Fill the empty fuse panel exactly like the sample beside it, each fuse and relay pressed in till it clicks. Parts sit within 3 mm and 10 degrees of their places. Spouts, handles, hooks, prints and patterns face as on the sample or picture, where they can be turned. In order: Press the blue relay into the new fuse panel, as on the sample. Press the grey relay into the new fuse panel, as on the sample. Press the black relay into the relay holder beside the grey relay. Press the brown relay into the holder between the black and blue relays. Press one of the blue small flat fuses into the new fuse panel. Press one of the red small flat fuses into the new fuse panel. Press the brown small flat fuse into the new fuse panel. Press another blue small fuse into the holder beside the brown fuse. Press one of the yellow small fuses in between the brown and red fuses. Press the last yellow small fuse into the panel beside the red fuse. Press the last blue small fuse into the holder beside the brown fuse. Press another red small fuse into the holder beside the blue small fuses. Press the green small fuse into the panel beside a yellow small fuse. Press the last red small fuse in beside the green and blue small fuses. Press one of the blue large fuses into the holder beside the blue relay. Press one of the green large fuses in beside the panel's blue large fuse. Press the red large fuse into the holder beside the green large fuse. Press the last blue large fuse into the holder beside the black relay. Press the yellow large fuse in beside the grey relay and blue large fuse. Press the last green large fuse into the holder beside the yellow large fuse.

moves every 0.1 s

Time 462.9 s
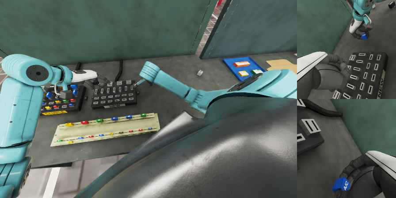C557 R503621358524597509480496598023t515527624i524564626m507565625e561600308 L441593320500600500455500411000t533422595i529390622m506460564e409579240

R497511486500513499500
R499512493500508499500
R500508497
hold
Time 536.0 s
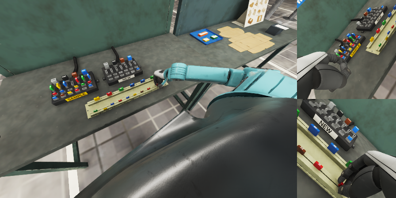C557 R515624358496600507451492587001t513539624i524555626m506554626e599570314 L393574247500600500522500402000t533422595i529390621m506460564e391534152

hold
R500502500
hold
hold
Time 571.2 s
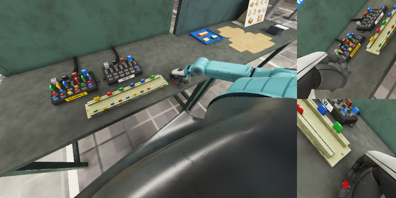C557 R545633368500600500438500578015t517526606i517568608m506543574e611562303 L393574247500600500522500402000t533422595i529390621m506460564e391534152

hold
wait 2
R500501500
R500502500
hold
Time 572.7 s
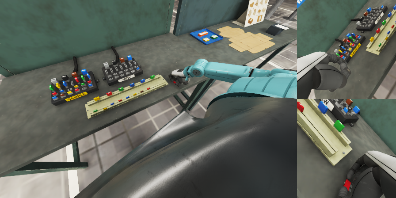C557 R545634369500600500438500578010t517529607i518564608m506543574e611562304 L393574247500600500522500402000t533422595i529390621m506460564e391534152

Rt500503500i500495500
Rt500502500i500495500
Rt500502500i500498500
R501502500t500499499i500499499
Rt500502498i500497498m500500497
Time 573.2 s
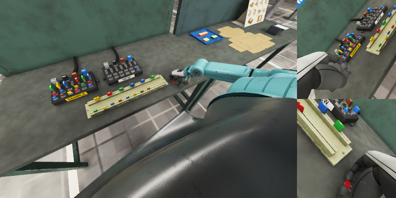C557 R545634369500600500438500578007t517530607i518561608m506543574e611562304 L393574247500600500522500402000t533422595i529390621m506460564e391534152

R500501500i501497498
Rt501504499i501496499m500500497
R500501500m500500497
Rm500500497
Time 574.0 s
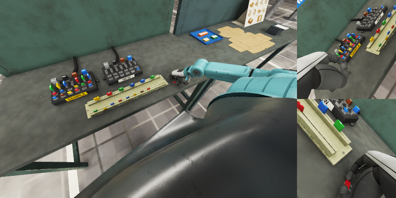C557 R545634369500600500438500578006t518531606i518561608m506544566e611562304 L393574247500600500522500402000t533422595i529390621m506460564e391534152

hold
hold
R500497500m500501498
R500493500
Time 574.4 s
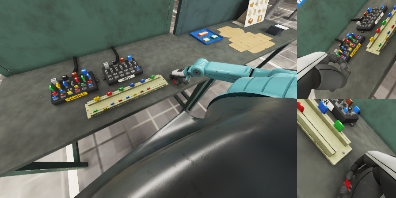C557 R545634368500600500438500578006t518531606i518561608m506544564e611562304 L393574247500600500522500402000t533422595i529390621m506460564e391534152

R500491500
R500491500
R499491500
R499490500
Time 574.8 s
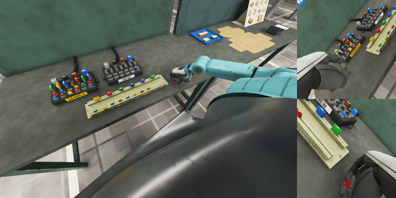C557 R545630369500600500438500578007t518531607i518561608m506545563e612561303 L393574247500600500522500402000t533422595i529390621m506460564e391534152

R500490500
R500491500
R500495500
hold
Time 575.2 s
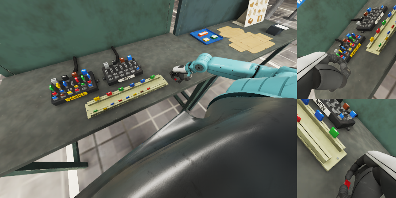C557 R545627368500600500438500578007t518531607i518561608m506545563e612560302 L393574247500600500522500402000t533422595i529390621m506460564e391534152

hold
R498499501498507503500
R495497502496514507500
R494497502495516508500
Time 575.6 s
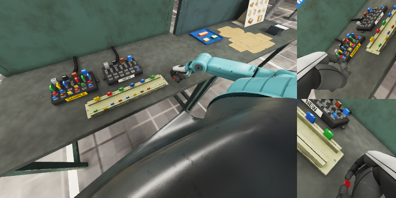C557 R544626369493600496449500586007t518531607i518561608m506545563e612562302 L393574247500600500522500402000t533422595i529390621m506460564e391534152

R494497502495516509500
R494497502496516509500
R494497501497516509500
R494497501497516509500
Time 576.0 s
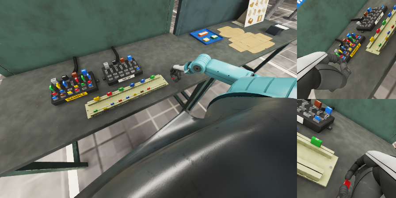C557 R541624369479598494471500596007t518531607i518561608m506545563e610569299 L393574247500600500522500402000t533422595i529390621m506460564e391534152

R495498501498516510500
R495498500499516510500
R494497500499517510500e492520488
R494498500499517509500
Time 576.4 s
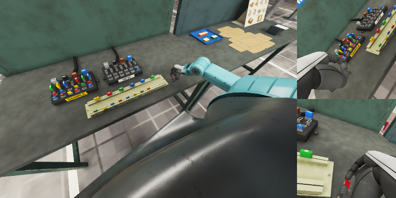C557 R538623370464593499495500600007t518531607i518561608m506545563e607578293 L393574247500600500522500402000t533422595i529390621m506460564e391534152

R493498500500516509500
R494498500501516510500
R494498500501516510500
R494498500502516509500
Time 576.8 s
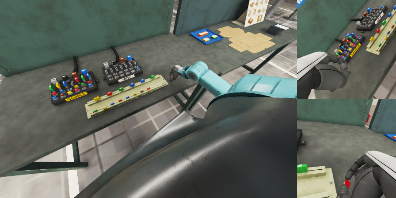C557 R534622370451587510520500598007t518531607i518561608m506545563e602588287 L393574247500600500522500402000t533422595i529390621m506460564e391534152

R493498499503516509500
R493499499503516509500
R493499499503516509500
R493499499504516509500
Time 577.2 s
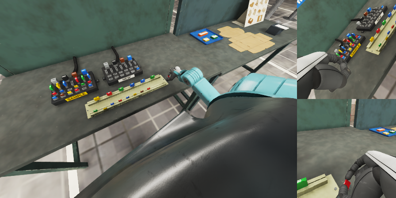C557 R531621370444579526543500590007t518531607i518561608m506545563e591599278 L393574247500600500522500402000t533422595i529390621m506460564e391534152

R493499499505516509500
R492499499506516508500
R491499499506517508500e464517480
R491499499506517508500e471511485
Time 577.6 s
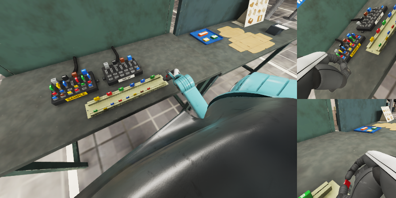C557 R528620371444568547564500577007t518531607i518561608m506545563e577607269 L393574247500600500522500402000t533422595i529390621m506460564e391534152

R492499499506516507500e479507489
R492500499507516506500e482506492
R492501499508516506500e482505495
R491501499508517506500e482505497
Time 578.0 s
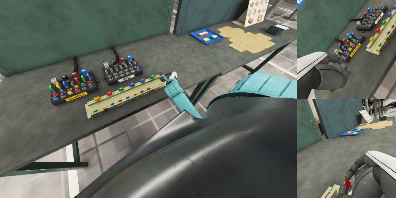C557 R525620371450559564578500562007t518531607i518561608m506545563e568610265 L393574247500600500522500402000t533422595i529390621m506460564e391534152

R492502500508516505500e483504500
R495506500506511504500e490502501
R497508500503506502500e497501501
R499506500
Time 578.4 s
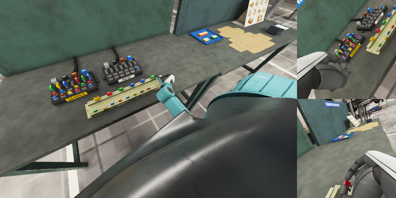C557 R522622371459550576588500547007t518531607i518561608m506545563e563611266 L393574247500600500522500402000t533422595i529390621m506460564e391534152

Rt499502498i501495497
hold
hold
hold
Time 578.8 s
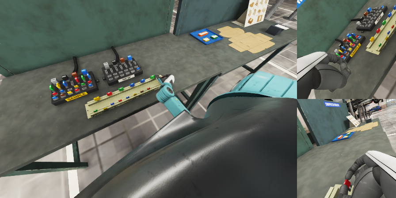C557 R523622371459550576588500547007t518531606i519561608m506545563e563611266 L393574247500600500522500402000t533422595i529390621m506460564e391534152

R501505500e505499501
R501510499e508498503
R501510500e509498504
R500508500e508498505
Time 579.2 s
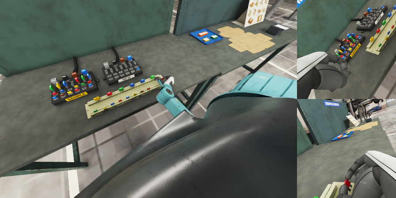C557 R523625371459550576588500547007t518531606i519561608m506545563e566611267 L393574247500600500522500402000t533422595i529390621m506460564e391534152

R500506500e507499505
R500504500e507499505
R500502499e508498505
R501500498e508497504
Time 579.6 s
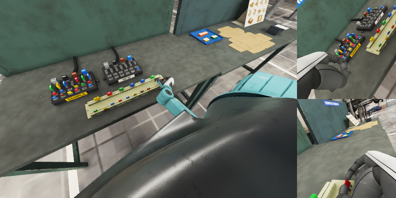C557 R523627371459550576588500547007t518531606i519561608m506545563e569610269 L393574247500600500522500402000t533422595i529390621m506460564e391534152

R502500497e506498501
R501499497
R501499498
R501499498
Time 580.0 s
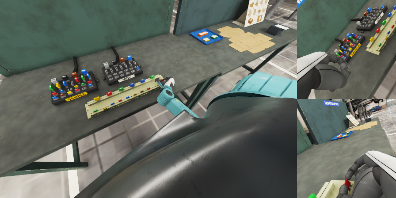C557 R524627370459550576588500547007t518531606i519561608m506545563e570609269 L393574247500600500522500402000t533422595i529390621m506460564e391534152

R501499498
R501499498
R501498499
R501498499
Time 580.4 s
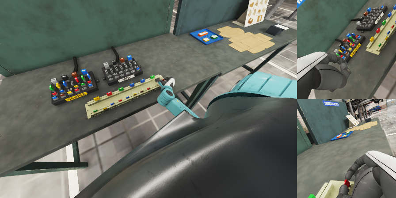C557 R524626369459550576588500547007t518531606i519561608m506545563e571609268 L393574247500600500522500402000t533422595i529390621m506460564e391534152

R501499499
R501499499
R501497499
R500495499
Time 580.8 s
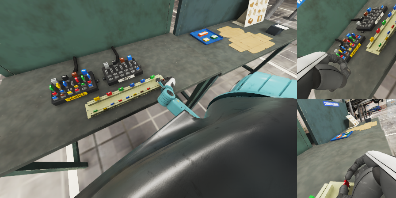C557 R524625369459550576588500547007t518531606i519561608m506545563e571609268 L393574247500600500522500402000t533422595i529390621m506460564e391534152

R501496498
R501498497
R501501497
hold
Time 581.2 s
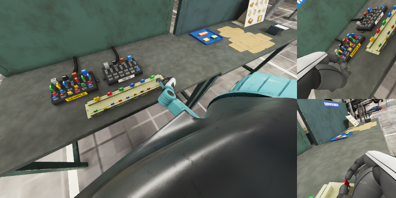C557 R525625368459550576588500547007t518531606i519561608m506545563e572609267 L393574247500600500522500402000t533422595i529390621m506460564e391534152

R501502499
R501502499
R501502498
hold
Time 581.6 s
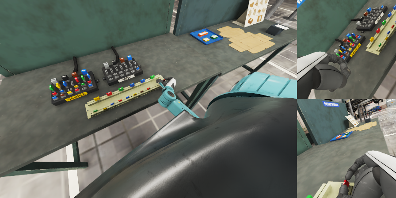C557 R525625367459550576588500547007t518531606i519561608m506545563e572609267 L393574247500600500522500402000t533422595i529390621m506460564e391534152

R501501498
hold
R501502498
hold
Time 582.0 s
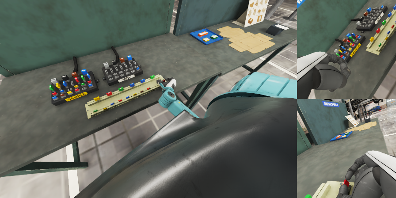C557 R525626366459550576588500547007t518531606i519561607m506545563e572609266 L393574247500600500522500402000t533422595i529390621m506460564e391534152

R501502498
hold
R501501498
R501501498
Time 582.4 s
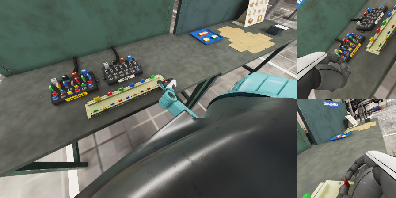C557 R526626366459550576588500547007t518531606i519561607m506545563e573609265 L393574247500600500522500402000t533422595i529390621m506460564e391534152

R501500498
R501500498
hold
R501500499
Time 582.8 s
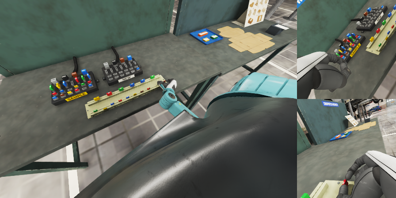C557 R526626365459550576588500547007t518531606i519561607m506545563e573609264 L393574247500600500522500402000t533422595i529390621m506460564e391534152

hold
hold
Rt501503499i500497500
hold
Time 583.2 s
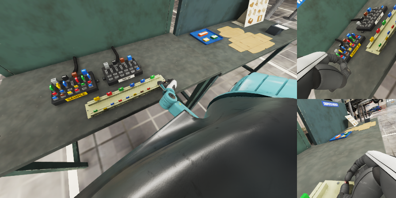C557 R526626365459550576588500547001t518534604i519555605m506545563e573608264 L393574247500600500522500402000t533422595i529390621m506460564e391534152

Rt500503502i499499503m500499511
Rt500503502i500498502
Rt499503501i500497501
Rt499503500i500496500
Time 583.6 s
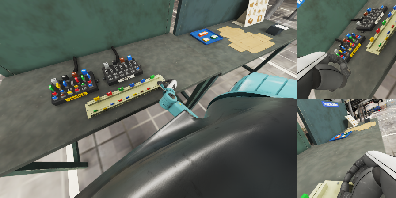C557 R526626365459550576588500547000t518538606i519553607m506543573e573608264 L393574247500600500522500402000t533422595i529390621m506460564e391534152

Rt500496500i499508500m500500501
R500500500i498511500
R501499499t500497501i499509501
R501498498t500495501i499509501
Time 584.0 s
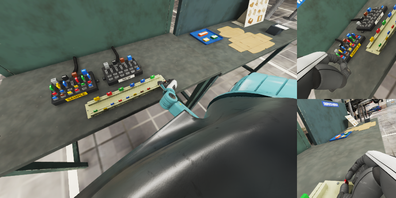C557 R527626365459550576588500547004t518534607i518562608m506543574e573608264 L393574247500600500522500402000t533422595i529390621m506460564e391534152

R501497497t500495500i500504500
R502496496t500493501i500503500
R502494496t500496500i500501500
R502492496t499494501i499504500
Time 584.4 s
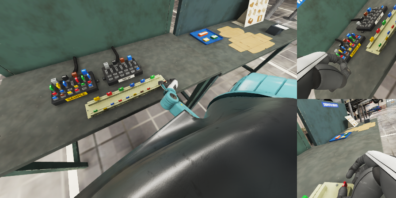C557 R527624363459550576588500547013t518528607i518567608m506543574e574608263 L393574247500600500522500402000t533422595i529390621m506460564e391534152

R502489496t499496499i499503500
R502485496
R502480497
R502477498e503499505
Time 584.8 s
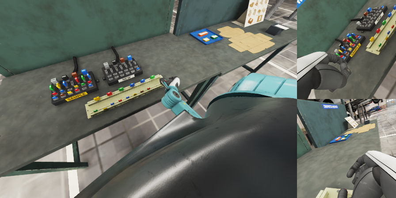C557 R528618362459550576588500547017t517524606i517569608m506543574e575608262 L393574247500600500522500402000t533422595i529390621m506460564e391534152

R500480499e502500507
R499489500
hold
hold
R501500500
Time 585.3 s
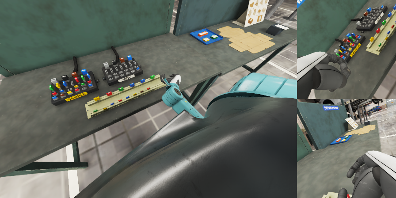C557 R528612361459550576588500547017t517524606i517569608m506543574e575608264 L393574247500600500522500402000t533422595i529390621m506460564e391534152

Rt501499502i500502503m500500502
R500500500t501492511i500511513m499502516
Rt501480517i502524517m498514536
Rt501471514i506531511m499545546
